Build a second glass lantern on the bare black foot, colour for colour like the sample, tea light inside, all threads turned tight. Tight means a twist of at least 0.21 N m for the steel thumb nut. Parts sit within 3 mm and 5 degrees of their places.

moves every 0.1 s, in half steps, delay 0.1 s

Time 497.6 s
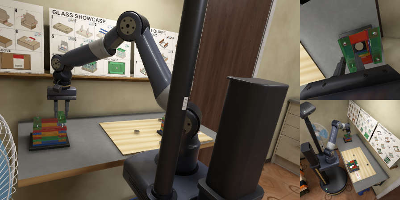C515 R413585456500600500411500454029e482483433

hold
hold
hold
R503502500
R503506500
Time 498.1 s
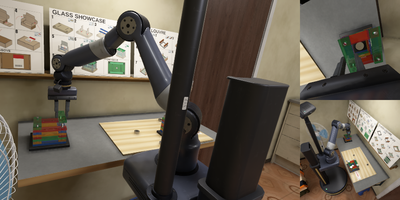C515 R413585457500600500411500454029e482483433

R501510499
R501512499
R503518500
R503522500
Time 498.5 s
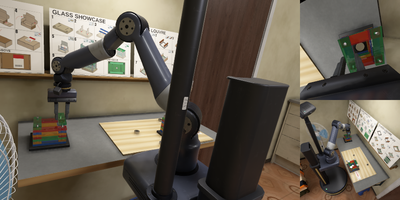C515 R413588457500600500411500454029e482484433

R503518500
R503510500500500500510
R503504500
hold
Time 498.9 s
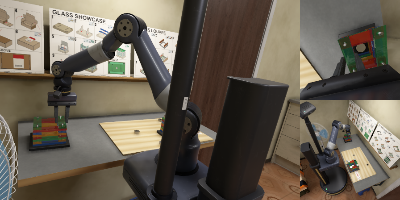C515 R413591457500600500411500454039e480485434

hold
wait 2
R503482500
R509466503501498501500
R526464510501490501500
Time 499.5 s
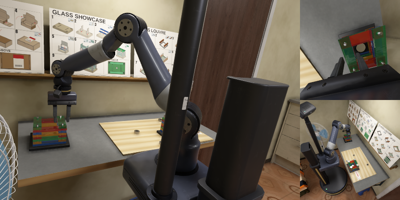C515 R414588457500600500412500453039e482483433

R545470520500480500504
R555480526500472500500
R562490528500466500500
R563496529500464500500
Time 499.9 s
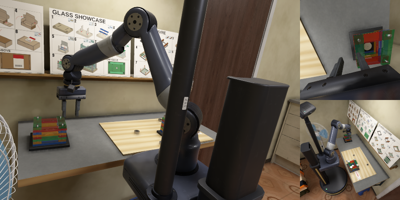C515 R425584462499600500423500436043e490478434

R563498529501464499500
R563500529501464499500
R562502528500466500500
R563506529500464500500
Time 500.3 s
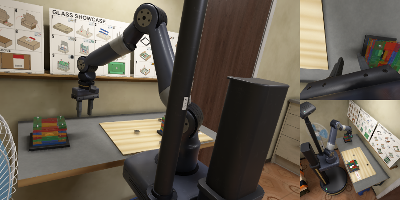C515 R438584468499600500443500418043e498474436

R563506529501464499500
R563508529501464499500
R563508529501464499500
R562510528501464499500
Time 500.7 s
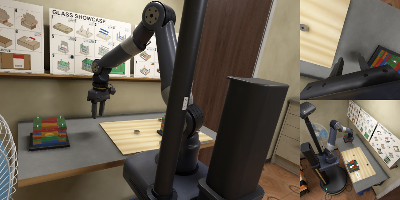C515 R452586474500600500468500405043e504471437

R562510528500464500500
R563512529500464500500
R563514529501464499500
R563516529501464499500
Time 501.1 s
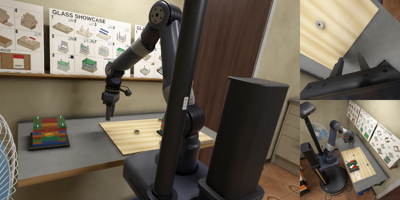C515 R465589480500600500495500400043e510470440

R562516528501466499500
R562518528501464499500
R563520529500464500500
R563522529500464500500
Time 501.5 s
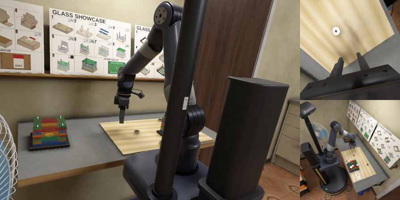C515 R479593487500600500522500402043e514470443

R562524528501464499500
R560526526501464499500
R557526526501468499500
R547524522501478499500
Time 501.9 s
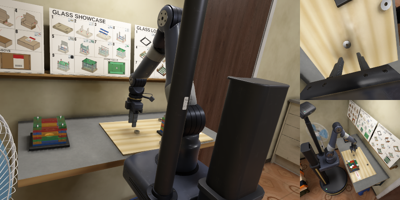C515 R492599492500600500547500412043e517471449

R533518514500486500500
R517510508
hold
hold
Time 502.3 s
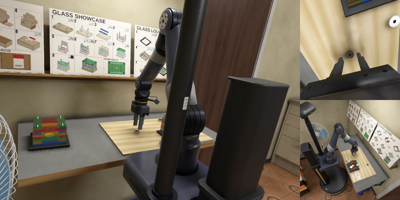C515 R496601495500600500552500415043e518473452

hold
R501498499
hold
R500500497
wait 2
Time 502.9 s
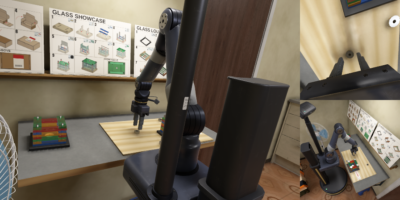C515 R496601494500600500552500415043e518473452

hold
R503510500
R503522500
R501530501
R500530500
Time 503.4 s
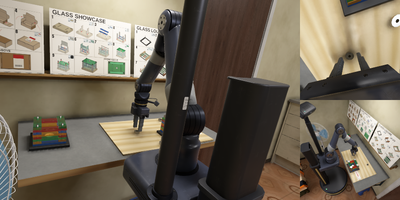C515 R496606494500600500552500415043e516474455

R500522500
R501510499
hold
R500500500
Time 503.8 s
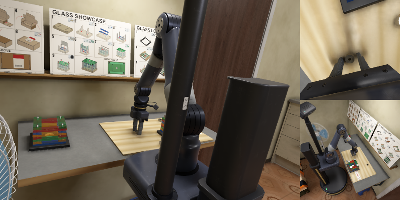C515 R496609494500600500552500415043e515476458

R500500500500500500475
hold
hold
hold
hold
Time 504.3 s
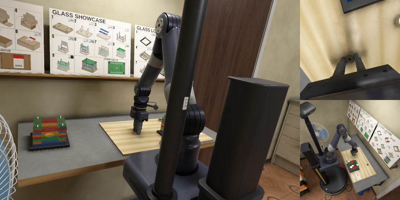C515 R496609494500600500552500415028e515476458

hold
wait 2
R503482500
R499464499
R484460493503494500500
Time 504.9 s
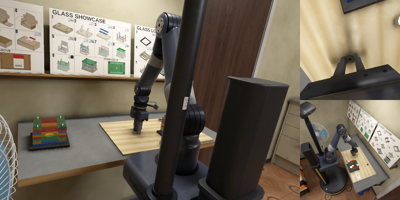C515 R496606494500600500552500415028e516474455

R467464488500486500500
R456470483500476500500
R448474482500468500500
R444478481500464500500
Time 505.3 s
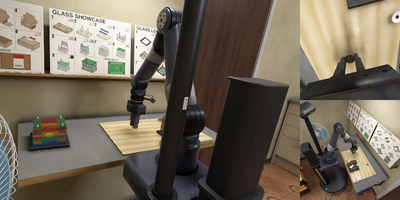C515 R488599492500600501563500423028e515472449

R443480482500464500500
R444480481499464501500
R444482481499464501500
R446482482500466500500
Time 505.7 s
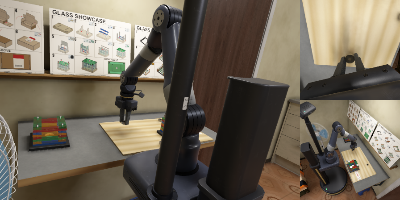C515 R477595488500600500580500440028e511472446

R444484481500464500500
R444484481500464500500
R444484481499464501500
R447484481499466501500
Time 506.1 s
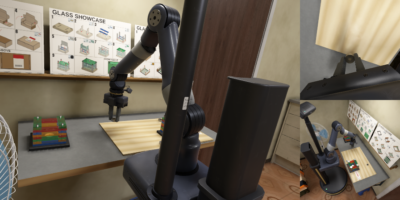C515 R463591484501600500595499468028e506473443

R447484481500464500500
R446484482501464501500
R446486482501466501500
R444486481500464500500
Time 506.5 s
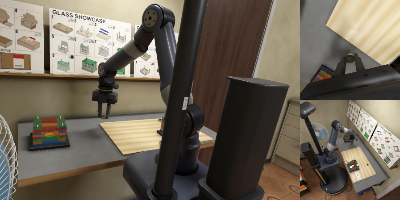C515 R451588480500600501600500494028e501474441

R446486482499464501500
R446486482499466501500
R446488482500464500500
R447488481500464500500
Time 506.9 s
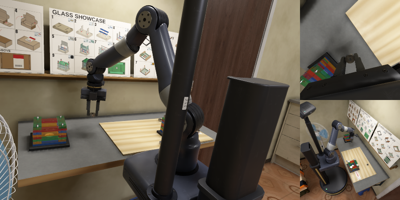C515 R438586476500600500598500522028e495477440

R447488481500464500500
R446488482501466501500
R444490481500464500500
R444490481499464501500
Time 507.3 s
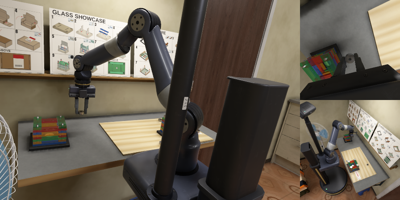C515 R425584472500600501588499547028e488480439

R446492482499464501500
R448492482501466501500
R453496483501468501500
R458504486500478500500
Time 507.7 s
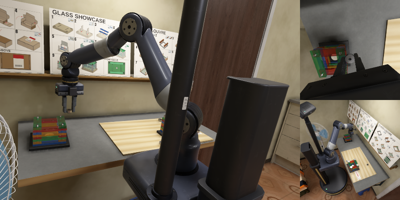C515 R415582469500600500574499567028e483484438

R473508491500488500500
R486506495
hold
hold
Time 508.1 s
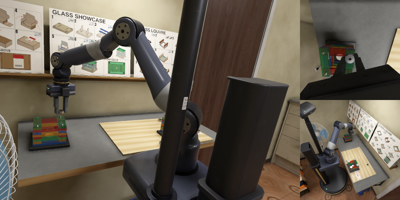C515 R408584467500600501566499575028e478487438

hold
hold
hold
R504498501
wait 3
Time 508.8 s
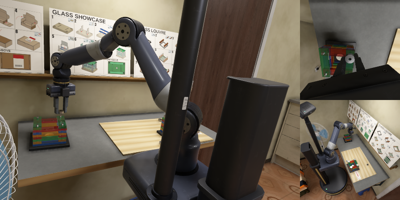C515 R408584467500600501566499575028e479487438

R503504500
R503510500
R503510500
R504506498
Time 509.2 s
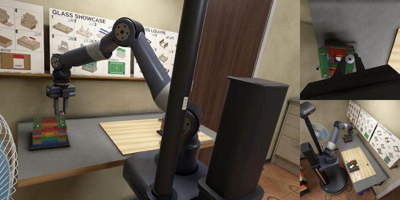C515 R408586467500600501566499575028e478488438

R504504498
R503502500499508501500
R503500500499544501500
R503500500500584500500
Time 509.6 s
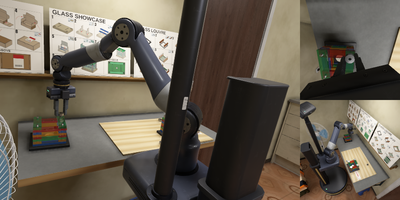C515 R408587467500600500576500565028e478488438

R503500500500602500500
R503498500499604501500
R503498500499606501500
R503498500499606501500
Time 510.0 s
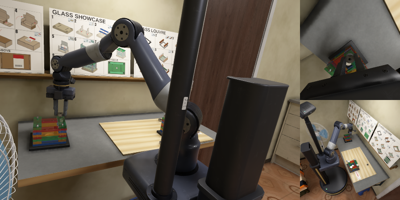C515 R408587467500600500600500492028e478488438

R503498500499604501500
R503498500499604501500
R503498500499606501500
R503498500499606501500
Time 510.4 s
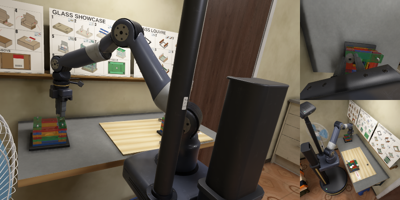C515 R408587467500600500571500430028e477489438

R504498501499606501500
R504498501499604501500
R504498501499606501500
R504498501500606500500
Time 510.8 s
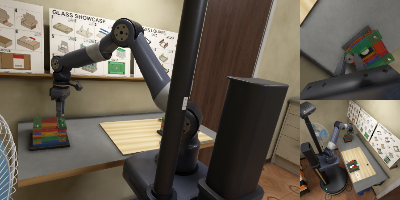C515 R408587467500600500488500401028e478488438

R504498501499604499500
R504498501499604501500
R504498501499606501500
R504498501499606501500
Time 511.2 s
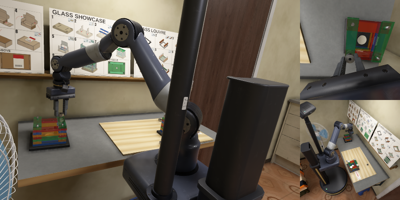C515 R408587467500600501427500431028e478488438

R504498501499604501500
R504498501499604501500
R504498501499604501500
R504498501499604501500
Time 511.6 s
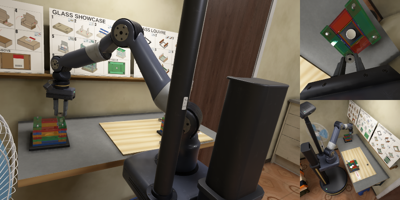C515 R408587467500600500400500504028e477489438

R503498500499606501500
R503498500500606503500
R503498500500606503500
R503498500499604501500
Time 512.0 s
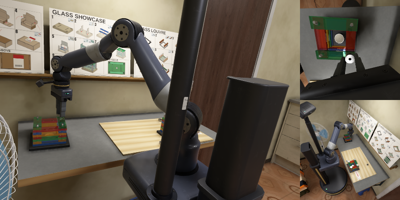C515 R408587467500600500433500574028e477489439

R503498500500606500500
R503498500500598500500
R503498500500562500500
hold
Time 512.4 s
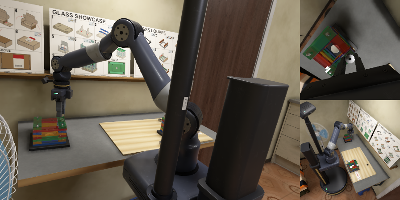C515 R408587467500600500503500600028e478489438

hold
R503498500500500500500
R503498500500500500510
R503498500500500500508
hold
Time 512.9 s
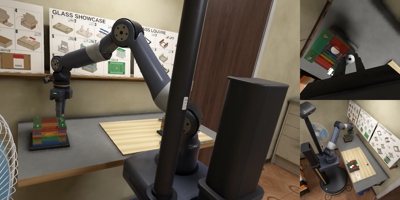C515 R408587467500600500504500600029e478489438

R503498500
R503498500500492500500
R503498500500454500500
R503498500500414500500
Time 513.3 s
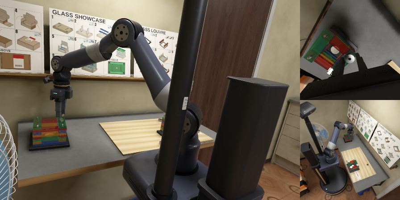C515 R408587467500600500502500600036e478489438

R503498500501396501500
R503498500501390501500
R501498499500390500500
R501500499501390499500
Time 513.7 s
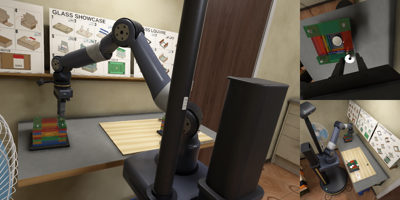C515 R408587467500600500435500576036e478488438

R503500500501390499500
R503498500500392500500
R503498500500394500500
R503500500500392500500
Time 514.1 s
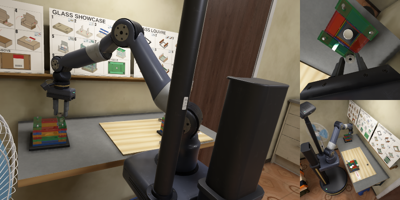C515 R408587467500600500400500493036e478488439

R501500499501390499500
R503498500503390500500
R503498500501390501500
R503498500500392500500
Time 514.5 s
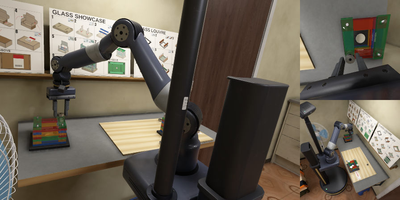C515 R408587467500600501438500421036e478488438

R503498500501390499500
R503500500501390499500
R501500499500392500500
R501498499500392500500
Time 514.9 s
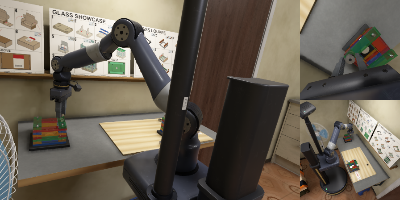C515 R408588467500600500507500400036e478489438

R503498500503392500500
R503498500503390500500
R503498500500392500500
R501498501500392500500
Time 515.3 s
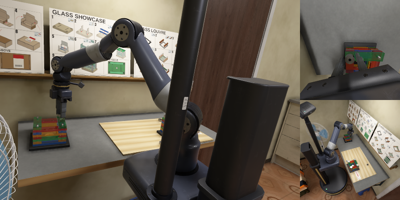C515 R408588467500600501578500438036e478488438

R501500501501392499500
R503500500501392499500
R501500499500390500500
R503498500501398501500
